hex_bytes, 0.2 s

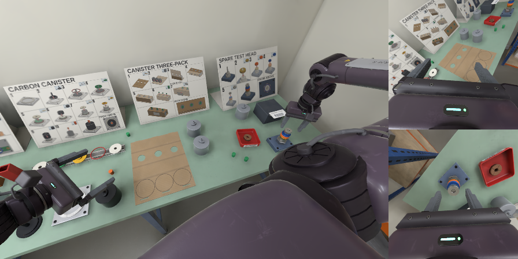R 434 519 458, 2 100 3, -94 1 34, 60. L -287 416 209, 42 45 79, 74 34 -58, 110. Base. Camera 654, 0 76 65, 100 0 0

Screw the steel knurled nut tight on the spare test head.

836816752838779666744800800800800800800000800800800
